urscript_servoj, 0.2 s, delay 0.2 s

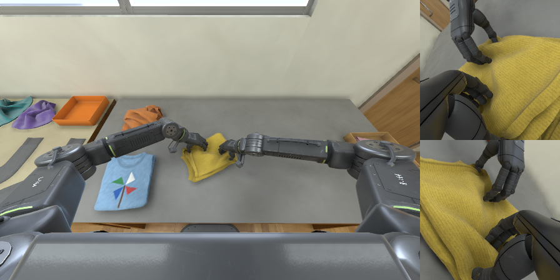R joints 63 46 -97 111 41 -40 35, 450 -79 799, 0 0 -100, 67 74 0, 36, tips 13 17 104, 18 66 105, 4 64 105, -11 59 102, -23 61 92. L joints 55 38 -79 93 83 -47 -36, 480 63 802, 1 -1 -100, -17 99 -1, 60, tips 13 -3 104, 18 -76 105, 3 -75 105, -11 -76 102, -23 -76 91. Torso joints 726. Base. Head 0 54. Camera 125 0 1386, 58 0 -81, 0 -100 0
servoj([1.0965, 0.7970, -1.6955, 1.9301, 0.7108, -0.6934, 0.6081]) # right
rq_move(141) # right
set_thumb([0.013, 0.017, 0.104]) # right
set_index([0.018, 0.066, 0.105]) # right
set_middle([0.004, 0.064, 0.105]) # right
set_ring([-0.011, 0.059, 0.102]) # right
set_little([-0.023, 0.061, 0.092]) # right
servoj([0.9632, 0.6664, -1.3830, 1.6171, 1.4471, -0.8255, -0.6201]) # left
rq_move(65) # left
set_thumb([0.013, -0.003, 0.104]) # left
set_index([0.018, -0.076, 0.105]) # left
set_middle([0.003, -0.075, 0.105]) # left
set_ring([-0.011, -0.076, 0.102]) # left
set_little([-0.023, -0.076, 0.091]) # left
set_torso([0.726])
set_base([0.000, 0.000, 0.0000])
set_head([-0.0004, 0.9505])

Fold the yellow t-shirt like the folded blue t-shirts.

servoj([1.2423, 0.7466, -1.8352, 1.7979, 1.0337, -0.5368, 0.2566]) # right
rq_move(145) # right
set_thumb([0.013, 0.016, 0.104]) # right
set_index([0.018, 0.065, 0.105]) # right
set_middle([0.004, 0.062, 0.105]) # right
set_ring([-0.011, 0.058, 0.102]) # right
set_little([-0.023, 0.060, 0.092]) # right
servoj([0.9351, 0.7099, -1.3909, 1.7153, 1.2385, -0.7723, -0.2985]) # left
rq_move(69) # left
set_index([0.017, -0.076, 0.105]) # left
set_middle([0.003, -0.072, 0.106]) # left
set_little([-0.023, -0.078, 0.090]) # left
set_base([0.000, 0.000, -0.0003])
